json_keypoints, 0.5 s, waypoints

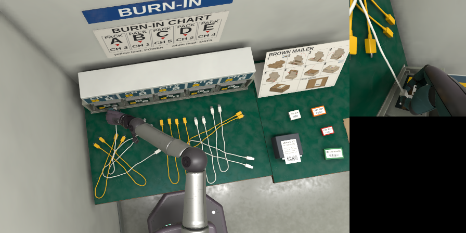R 723 273 65, 66 2 -75, -2 100 0, 3, tips 16 34 124, 16 60 125, 7 45 63, -10 43 56, -22 41 51. Base. Camera 363 34 1581, 18 -4 -98, -17 -99 0
{"arm": {"points": [644.2, 271.5, 155.3, 723.5, 261.8, 65.0, 723.0, 285.2, 65.0], "thumb": [15.8, 34.2, 123.9], "index": [15.6, 59.6, 125.3], "middle": [6.6, 45.5, 62.6], "ring": [-9.9, 43.1, 55.8], "little": [-21.6, 41.3, 51.3]}, "base": [0.0, 0.0, 0.000]}

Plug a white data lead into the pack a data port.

{"arm": {"points": [648.1, 270.4, 155.7, 727.7, 262.2, 65.8, 727.3, 282.2, 65.8], "thumb": [16.9, 56.2, 115.9], "index": [19.6, 36.6, 116.3], "middle": [6.5, 44.6, 63.3], "ring": [-9.9, 43.1, 56.8], "little": [-21.1, 40.8, 51.0]}, "base": [0.2, -0.1, 0.000]}
